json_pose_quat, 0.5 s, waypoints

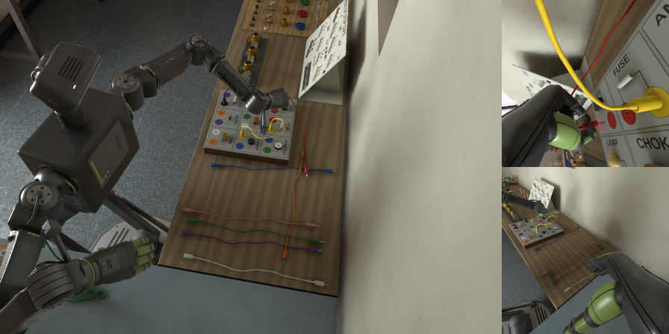R 323 -279 378, -31 38 -87, 77 64 1, 96, tips 15 -12 123, 21 106 124, 4 106 125, -13 107 122, -28 104 102. L 442 586 91, -35 63 -69, -87 -50 -2, 2, tips 17 -35 124, 16 -58 125, 6 -45 63, -10 -43 57, -22 -42 51. Base. Camera 712 -546 1247, -18 56 -81, 94 34 2
{"right": {"position": [0.323, -0.279, 0.378], "rotation": [0.231, -0.410, -0.875, -0.111], "gripper": 0.096, "thumb": [0.015, -0.012, 0.123], "index": [0.021, 0.106, 0.124], "middle": [0.004, 0.106, 0.125], "ring": [-0.013, 0.107, 0.122], "little": [-0.028, 0.104, 0.102]}, "left": {"position": [0.442, 0.586, 0.091], "rotation": [0.204, -0.799, 0.457, 0.333], "gripper": 0.002, "thumb": [0.017, -0.035, 0.124], "index": [0.016, -0.058, 0.125], "middle": [0.006, -0.045, 0.063], "ring": [-0.010, -0.043, 0.057], "little": [-0.022, -0.042, 0.051]}, "base": [0.000, 0.000, 0.000]}

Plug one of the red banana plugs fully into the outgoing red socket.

{"right": {"position": [0.323, -0.278, 0.378], "rotation": [0.231, -0.410, -0.875, -0.112]}, "left": {"position": [0.444, 0.585, 0.086], "rotation": [0.204, -0.794, 0.457, 0.346], "gripper": 0.000, "thumb": [0.017, -0.040, 0.122], "index": [0.017, -0.052, 0.123], "middle": [0.006, -0.044, 0.064], "little": [-0.022, -0.042, 0.052]}}
